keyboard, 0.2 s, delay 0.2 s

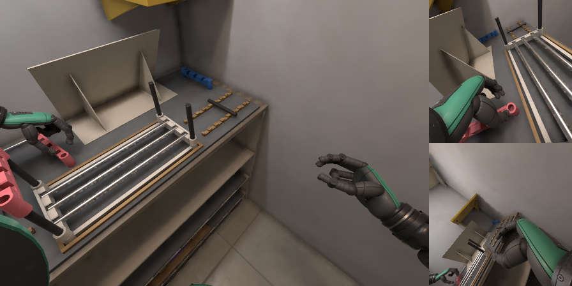R 238 357 251, -95 0 33, 33 0 95, 27, tips 15 26 124, 24 68 126, 6 68 126, -10 40 66, -21 40 59. L -467 416 390, 17 98 -12, -54 -1 -84, 34, tips 15 -22 124, 23 -71 125, 7 -71 125, -10 -40 66, -22 -39 60. Base. Head 14 43. Camera 501, -1 73 69, 100 2 0

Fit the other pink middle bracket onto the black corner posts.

L> a17 f7 w6
